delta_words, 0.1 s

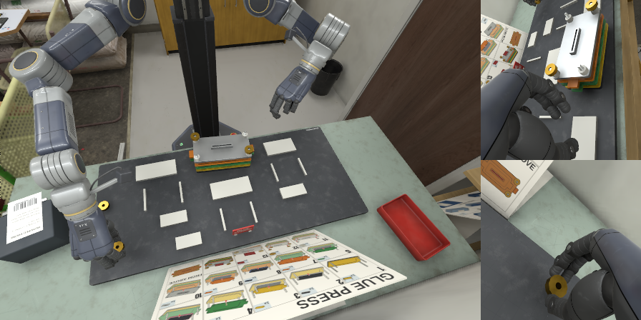R -275 592 111, 0 100 0, 34 0 -94, 19, tips 15 29 124, 24 64 125, 6 64 125, -10 42 56, -22 42 51. L 155 495 507, 0 100 0, 71 1 70, 31, tips 15 -24 124, 24 -70 125, 7 -70 125, -10 -40 66, -21 -39 60. Base. Camera 654, 4 84 54, 100 -5 0

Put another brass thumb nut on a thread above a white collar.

R right 35 up 15 away 36 ccw 6 close 15t501517495i498491497m500491496r500501499l500500500 L right 0 open 1t500500500i500500500m500500500r500500500l500500500 B500500500
